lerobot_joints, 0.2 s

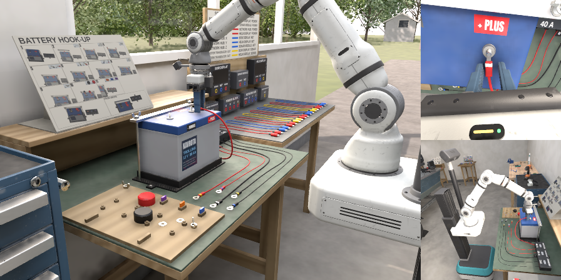R joints 3 31 92 0 56 -13, 631 -27 222, 1 0 -100, 18 -98 0, 26. Torso joints 467. Base. Camera -48 1008 487, 50 -82 -30, -85 -52 1
{"j1.pos": 2.7, "j2.pos": 31.4, "j3.pos": 92.2, "j4.pos": -0.1, "j5.pos": 55.9, "j6.pos": -13.2, "grip.pos": 24, "t1.pos": 467.1, "forward.pos": 0.0, "left.pos": 0.0, "turn_left.pos": 0.0}

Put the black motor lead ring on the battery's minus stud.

{"j1.pos": 2.7, "j2.pos": 31.4, "j3.pos": 92.1, "j4.pos": -0.1, "j5.pos": 56.1, "j6.pos": -13.2, "grip.pos": 36, "t1.pos": 467.2, "forward.pos": 0.1, "left.pos": 0.0, "turn_left.pos": 0.0}
